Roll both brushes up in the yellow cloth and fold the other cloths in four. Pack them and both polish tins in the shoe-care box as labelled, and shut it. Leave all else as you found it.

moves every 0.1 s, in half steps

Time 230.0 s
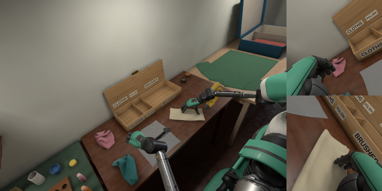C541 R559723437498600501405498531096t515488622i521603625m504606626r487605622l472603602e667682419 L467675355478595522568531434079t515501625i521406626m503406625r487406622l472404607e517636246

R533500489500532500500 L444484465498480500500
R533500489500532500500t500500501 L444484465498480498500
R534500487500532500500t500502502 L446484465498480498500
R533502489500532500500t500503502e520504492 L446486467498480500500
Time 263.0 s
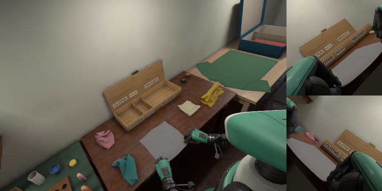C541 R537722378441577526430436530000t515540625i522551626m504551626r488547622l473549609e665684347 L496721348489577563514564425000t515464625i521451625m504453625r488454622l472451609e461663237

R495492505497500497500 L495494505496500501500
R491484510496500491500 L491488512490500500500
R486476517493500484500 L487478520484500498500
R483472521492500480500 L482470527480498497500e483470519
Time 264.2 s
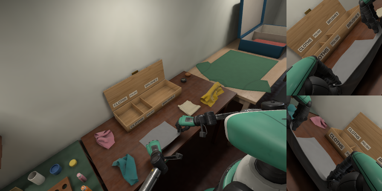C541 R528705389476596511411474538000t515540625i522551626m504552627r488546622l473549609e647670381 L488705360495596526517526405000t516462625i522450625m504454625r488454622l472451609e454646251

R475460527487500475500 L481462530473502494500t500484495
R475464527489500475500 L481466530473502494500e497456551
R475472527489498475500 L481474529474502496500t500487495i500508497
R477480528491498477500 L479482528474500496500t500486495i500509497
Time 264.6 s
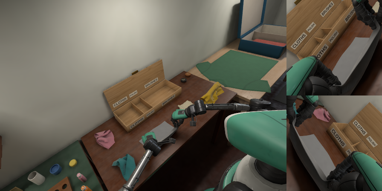C541 R524698395494600503408493538000t515541625i522552626m504552627r488546622l473549609e632670388 L484698366499600507517508402000t516462625i521450626m504454625r488454622l472451609e454638261

R477492528492498480500e442488520 L481494529477500495500t500487495
R478504526492498482500 L481504529479502495500i499508497
R478516526492498482500 L484516527480504497500
R480524526494498482500 L484524527482502498500
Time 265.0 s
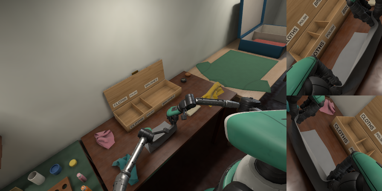C541 R520699400508600496407508537000t515541625i523552626m504552627r488546622l473549609e621668391 L480698371502600492515492402000t516462625i522451625m504455625r488454622l472451609e455636271

R480530526495498485500 L482532527484502498500t500485495
R480534524495498485500 L482534527484502498500
R480534524495498487500 L482534525484502498500t500483495i498509497
R480532524495498487500 L482532525486502499500t500481493i498510496m501503498
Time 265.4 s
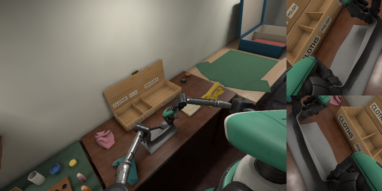C541 R516706405519598493408520535000t515541625i523552626m504552627r488546622l473549609e612668391 L476705376503598480514479403000t516462625i522451625m504454625r488454622l472451609e458638281

R480530524497498487500 L482532525488504499500t501479492i498511495m501504498
R481528522497498487500 L483528523488504499500t501478491i498513495
R483526523496498489500 L484526523488502499500t501476490i498514494m501505497
R482528525496498489500 L484528525490502500500
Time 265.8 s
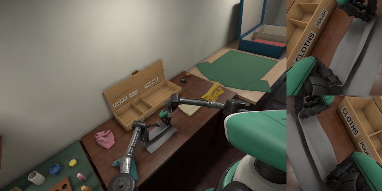C541 R512712409528595490410530532000t516541624i523552626m504552627r488546622l473549609e602668390 L472711381504596471511470405000t517460625i523450626m504454625r488454622l472451609e462641290

R482526525498498491500 L484528525490502500500
R481526522498498491500 L483528523490502500500i493511495m500506497
R483524521498498491500 L485524521490502500500t500479491
R485522519498498491500 L485522519492502500500t501479491
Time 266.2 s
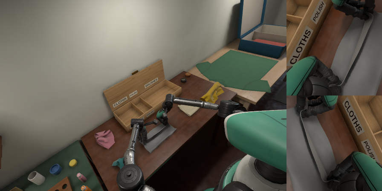C541 R508717414534593488412537530000t516542624i523552626m504552626r488546622l473549609e593667389 L469716385504593463510463408000t516459624i520449626m504453625r488454622l472451609e467645298

R488520518497498493500 L488518516494502499500t502478491i499516494
R489514514499498494500 L489514514494502501500
R494508509 L494510509
hold
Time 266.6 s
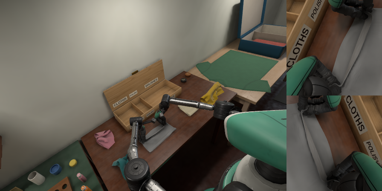C541 R506720416539591487413541529000t516542624i523552626m504551626r488546622l473549609e587665387 L467719388504591460509459409000t516459625i518448626m504454625r488454622l472451609e472647304

hold
hold
R500500500502500502500 L498498502502500500500
R495500503501500504500t501518493i497487495m501494497r500502500l500501500 L497498503504500499500t501481493i501514495m500503498r500498500l500499500
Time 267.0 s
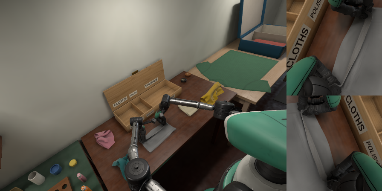C541 R506720417538591487413540529000t516542624i523552626m504551626r488546622l473549609e587665387 L467720388504591460509459409000t516459625i518448626m504454625r488454622l472451609e472648304

R493498505503500507500t500505497i498500499m500501498r500507500l500505500 L496498507508500500500t500493497i502503499m500495500r500493500l499495500e495492495
R491498504503500507500t499500500m500501499l498507501 L498498510510500502500t499498499i502500499m500494500r500494500e495492495
R493498505502500509500t500493500i500508500m500507499r500511500l499510500 L498496510510500502500t499505499i502494499m500489500r500494499l501493500
R492498506502500509500t500495501i500502499m500503500r500504500l500505500 L498500510510500500500t499500499i501497499m500495500r500497500l501497500
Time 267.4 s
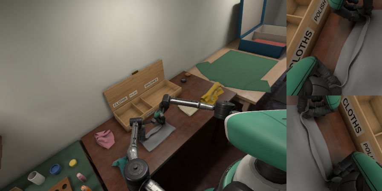C541 R505720418534594489411535529000t514540624i521555626m504554625r488554622l471556610e588666387 L466719390503594465509465407000t515462625i520447626m504448625r488447622l472446609e471647303

R491498510504500511500t501490500i500507498m500508499r500507500l500507500 L493500511510500500500t499505500i501490499m500493501r500493500l501494500
R490498510504500511500t500497500i500501499m500502500r500502500l501502500 L491500512510500500500t500502500i500495499m500498500r500495500
R489500512504500511500t500494500i500505500m500506500r500506500l501506500 L491498512512500501500t500507500i500492500m500493500r500492500l500493500
R489498514506500512500t500498500m500503501 L489498514512500501500t500503500i500499501m500497500r500497500l500496500
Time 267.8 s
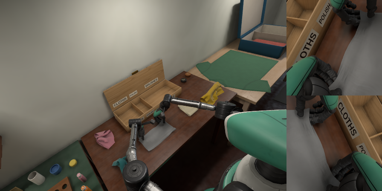C541 R503720420528596491409529530011t515534624i521560625m504560625r488559622l472561610e589667387 L465720393503596471509471405008t515465624i521441625m504442625r488442621l473440609e470647302

R489500514506500512500t500497500i500503500m500504500r500504500l500505500 L489500514514500501500t500505500i500496501m500495500r500495500l500495500
R491500514505500513500t500498500i500502500 L489502514514500501500m500497500l500496500
R491502512503500513500t500498500i500502500r500502500 L489502512512500501500t500503500i500496500m500497500r500497500
R491498510503500513500t500497500i500502500m500502500r500502500l500502500 L491500510512500501500i500496500m500498500r500498500l500498500
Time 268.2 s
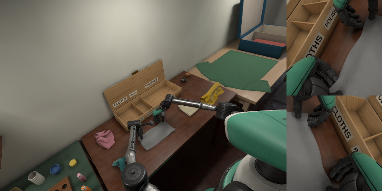C541 R500720423519598494407520531018t515530624i521563625m504564625r488564622l472566610e591668387 L462720396502598480509480402017t515470624i521438625m504437625r488436621l472434609e469649300

R492490508504500511500i500502500m500502500r500503500l500502499 L494494509512500501500t500503500i500495500m500497500r500497500l500497500
R494482507506500512500t500497500i500502500m500503500l500503499 L496484507512500501500i500495500
R495472505505500513500t500496500i500504500m500504500r500504500l500504500 L496472507512500503500t500505500i500495500m500496500r500496500l500496500
R495464503503500513500t500498500i500503500m500502500r500502500l500503500 L498464508512500503500t500503500i500498500
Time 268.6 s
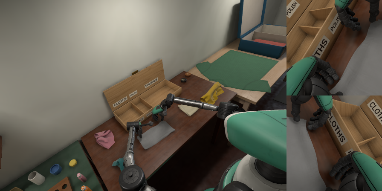C541 R498717425510599497406510531025t515527624i521566625m504567625r488567622l472569609e594669388 L461717398501599489509489401025t515473624i521432625m504433625r488433621l472431609e467648298

R496462501504500511500t500495500i500505500m500505500r500505500l500505500 L501462506512498501500t500505500i500496500m500495500r500495500l500495500
R496466499502500509500t500498500i500502500m500502500r500502500l500502500 L500464502512498501500i500498500m500497500r500497500l500497500
R499476494503496507500t500493500i500506500m500506500r500506500l500506500 L497468495510498500500t500506500i500495500m500495500r500495500l500494500e483482478
R503480488501490504500t500498500i500502500m500502500r500502500l500502500 L497472487510500500500t500503500i500498500m500498500r500498500l500497500e480482471
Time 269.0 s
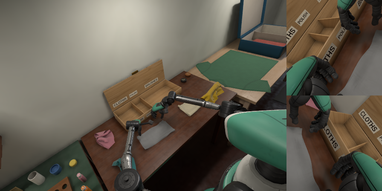C541 R497711425503600499405503531033t514523624i521571625m504571625r488571622l472574609e597668389 L461710399500600498510498401035t515478624i521428625m504428625r488428621l472426609e464645293

R508486481501484504500t501493500i500507500m500507500r500507500l500507500 L495476476510498500500t500506500i500495500m500494500r500494500l500494500
R511486480501478504500t501498500i500502500m500502500r500502500l500502500 L495476468510496500500t501502500i500498500m500497500r500497500l500498500
R512492474502474502500t500493500i500507500m500507500r500507500l501506500 L491476457510494502500t501506500i500494500m500494500r500494500l500494500
R512494474500474500500t500498500i500501500m500501500r500502500l500501500e515496506 L489476448510494502500t500502500i500498500m500498500r500498500l500498500
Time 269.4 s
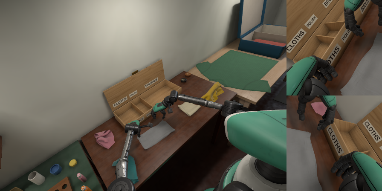C541 R499708421500600500401500517044t515518624i521576625m504576625r488577622l472579609e600669389 L460705393499600505513505401044t515482624i521424625m504423625r488423621l472421609e459642284

R509498477500474500500t500493500i500507500m500507500r500507500l501504500 L489476442510492500500t500507500i500494500m500494500r500494500l501495500
R505498479500474500500t500498500i500502500m500501500r500501500l500502500 L488478436510492500500t500502500i500498500m500498500r500498500l500499500
R505502479500474500500t500493500i500507500m500507500r500506500l500507500 L487478433510490502500t500507500i500493500m500493500r500493500l500494500
R503504476498472500500t500498500i500501500m500501500r500501500l500503500 L487478431510490502500t500502500i500498500m500498500r500498500l500498500
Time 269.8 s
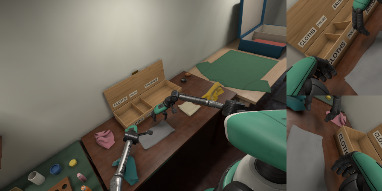C541 R500708416500600501400500498054t515512624i521582625m504581625r488582622l472584609e602669390 L457700381497599512518513403054t515488624i521419625m504418625r487418621l472416609e455641268

R503506476498472500500t500493500i500506500m500507500r500507500l500506499 L487480429510490502500t500507500i500493500m500494500r500493500l500493499
R501506476500472500500t500498500i500502500m500502500r500502500l500501500 L487482429508492500500t500502500i500499500m500499500r500499500l500499500
R501508476500470500500t500493500i500507500m500507500r500507500l501503500 L487484429508492502500t500507500i500494500m500494500r500494500l500494499
R499508475500470500500t500498500i500502500m500502500r500502499l500502500 L487482433508492502500t500502500i500499500m500498500r500499500l500499500
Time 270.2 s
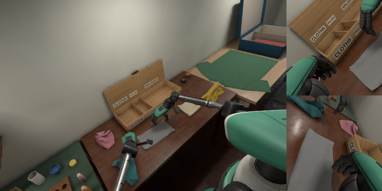C541 R501710411500600500403500478064t515507625i521587625m504587625r488587622l472589609e600669389 L455696367495598519524520405064t515493624i521414625m504414625r487413622l472411609e454641251

R499506475500470500500t500493500i500507500m500507500r500507499l500506498 L488484438506492501500t500506500i500494500m500493500r500494500l500496499
R501506478500472500500t500497500i500502500m501502500r500503500l500503499 L489484442506492501500t500502500i500498500m500498500r500498500l500499500
R501508478500472500500t500492500i500507500m501507500r500508500l500507497 L491486449506492501500t500505500i500494500m500495500r500494500l500495498
R499508479500474500500t500497500i500503500m500503500r500503500l500504499 L493488459504494501500
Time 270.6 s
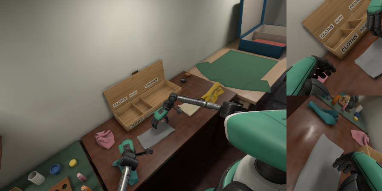C541 R501711406500600500409500458076t515501625i521592625m504592625r487593622l473593608e598670388 L453693355492597524530525408074t515498624i521409625m504409625r487408622l472407608e456640237

R499508479500476498500t500493500i500508500m500508500r500507500l499507497 L495492476t500503500l500497499
R500506484500478498500t500497500i500503500m500503500r500503500l500503499
R500506484500480500500t500493499i500506500m500508500r500507500l500506497 L500500500500500500500
R501504488500484500500t500493499i500504500m500507500r500507500l500505497
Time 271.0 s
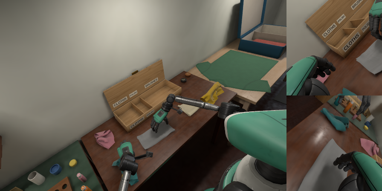C541 R500713403500600500417500444089t515495625i521599626m504599626r487600622l472599605e595670388 L452692352492597524531526408079t515500624i521406625m503406625r487405622l472404607e457640234

R500502490500490500500i500505499
hold
hold
hold
R498506502500502500500i500503499
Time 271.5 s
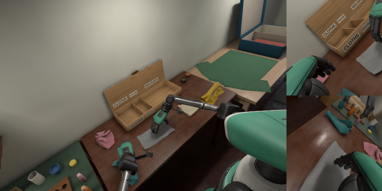C541 R500713402500600500420500440096t515489623i521602625m504605626r487606622l473601604e594670387 L452692352492597524531526408079t515501624i521406625m503406625r487405622l472404607e457640234

R491512502500504500500
R485518503500508500500
R483520504500510500500
R482522506500510500500
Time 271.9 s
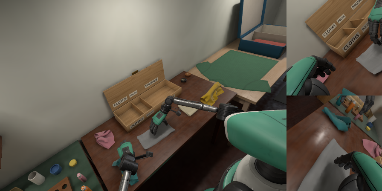C541 R498716402500600500417500444096t515489623i521605625m504605626r487606622l473601604e592671386 L452692352492597524531526408079t515501624i521406625m503406625r487405622l472404607e457640234

R483522504500508500500
R485522503500506500500
R489520502500506500500
R496516501
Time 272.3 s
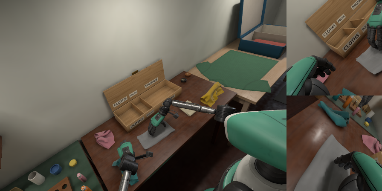C541 R495721403500600500414500448096t515489623i521605625m504605626r487606622l473601604e589671385 L452692352492597524531526408079t515501624i521406625m503406625r487405622l472404607e457640234

R500512502
R500508500
R500506500
R502504500
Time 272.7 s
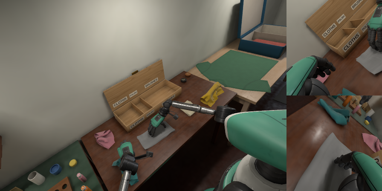C541 R495723403500600500414500449096t515489623i521605625m504605625r487606622l473601604e589672384 L452692352492597524531526408079t515501624i521406625m503406625r487405622l472404607e457640234

R506504501500504500500
R510502500500508498500
R514502501500512498500
R518502500500514498500
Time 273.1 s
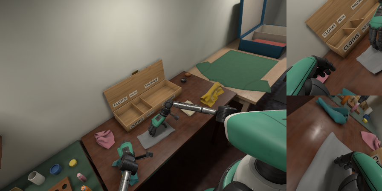C541 R496723403500600500412500453096t515489623i521605625m504607625r487606622l473601604e592673385 L452693352492597524531526408079t515501624i521406625m503406625r487405622l472404607e457640234

R524502501500518500500e541506509
R528502502500522500500
R530502503500524500500m500497500
R533502501500526498500
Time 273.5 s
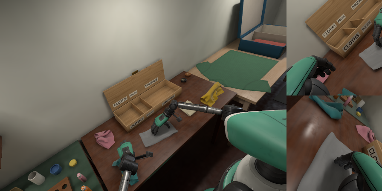C541 R501723403499600500406500466096t515489623i521605625m504607625r487606622l473601604e601675386 L452692352492597524531526408079t515501624i521406625m503406625r487405622l472404607e457640234

R536502502500530498500t501500500m500497501
R538500503500532500500
R540502503498534500500
R542502504498534498500m499496501
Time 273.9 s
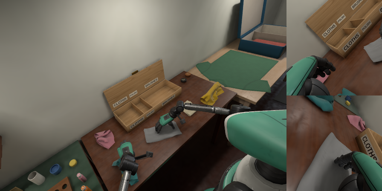C541 R508723404500600500401500488096t515489623i521605625m504606625r487606622l473601604e612676387 L452692352492597524531526408079t515501624i521406625m503406625r487405622l472404607e457640234

R544502504498536498500
R546502504500538498500
R546502504500538500500
R547502502500538500500m500497500
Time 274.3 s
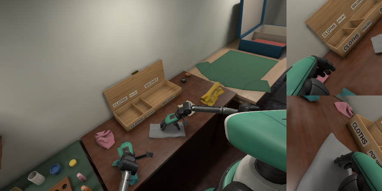C541 R517723405500600500401500514096t515489623i521605625m503605626r487606622l473601604e624677386 L452692352492597524531526408079t515501624i521406625m503406625r487405622l472404607e457640234

R547502502498538500500
R547502502498540498500
R546502504498540498500
R546502504500538498500m500499500e537492492
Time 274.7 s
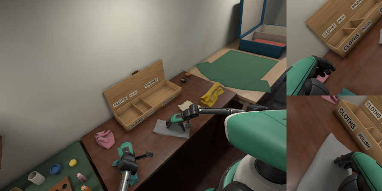C541 R526723405500600500408500540096t515489623i521605625m504604625r487606622l473601604e633676383 L452692352492597524531526408079t515501624i521406625m503406625r487405622l472404607e457640234

R544502504500536500500e534492493
R543502502498536500500t499500500m500500501
R543502502498536500500
R540502503498534498500
